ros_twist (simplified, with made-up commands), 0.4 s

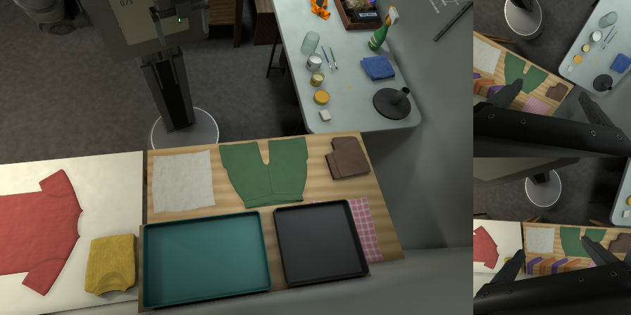R 314 47 1341, 0 0 -100, 0 100 0, 110. L 380 475 1385, 0 0 -100, 0 100 0, 110. Base. Camera 870 -78 1831, -33 20 -92, 41 91 5

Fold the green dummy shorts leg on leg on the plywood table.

right_twist: {linear: {x: 0.000, y: 0.000, z: 0.000}, angular: {x: 0.00, y: 0.00, z: 0.00}}
right_gripper: {position: 0.110}
left_twist: {linear: {x: 0.001, y: -0.001, z: 0.001}, angular: {x: 0.00, y: 0.00, z: 0.00}}
left_gripper: {position: 0.110}
cmd_vel: {linear: {x: 0.000, y: 0.000}, angular: {z: 0.574}}
